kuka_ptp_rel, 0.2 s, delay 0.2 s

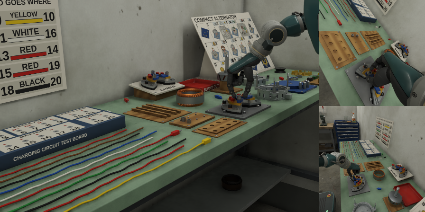R joints 54 79 -77 115 64 -37 16, 464 -267 62, -1 -1 -100, 88 47 -2, 10, tips 15 29 125, 16 64 125, 6 44 67, -10 42 60, -22 40 55. Torso joints 765. Base. Camera -178 815 368, 66 -71 -27, -74 -67 -4

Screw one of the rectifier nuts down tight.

PTP_REL {A1 -0.20, A2 -2.32, A3 1.96, A4 -5.27, A5 14.50, A6 -6.58, A7 -24.06}
GRIP(9.8)
SET_middle({middle_x 0.1, middle_y -0.2, middle_z 1.3})
SET_little({little_x -0.7, little_y -0.1, little_z 0.9})
